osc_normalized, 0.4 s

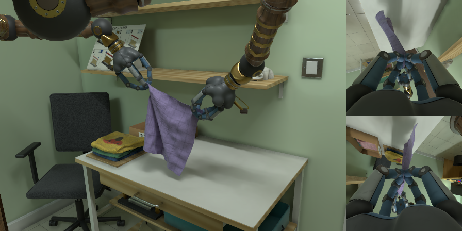R 701 -128 309, -3 74 -67, -88 30 37, 3, tips 0 -12 175, 11 0 174, 2 11 174, -10 -2 174. L 672 109 398, 36 -43 -83, 72 69 -5, 2, tips 0 12 175, 9 0 174, -1 -10 174, -10 3 174. Base. Camera -219 -731 617, 76 59 -28, 61 -79 -4

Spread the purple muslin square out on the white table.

[0.000, 0.000, 0.000, 0.000, 0.000, 0.000, 1.00, 0.000, 0.000, 0.000, 0.000, 0.000, 0.000, 0.000, 0.000, 0.000, 0.000, 0.000, 0.000, 0.000, 0.000, 0.000, 0.000, 0.000, 0.000, 1.00, 0.000, 0.000, 0.000, 0.000, 0.000, 0.000, 0.000, 0.000, 0.000, 0.000, 0.000, 0.000, 0.000, 0.000, 0.000]
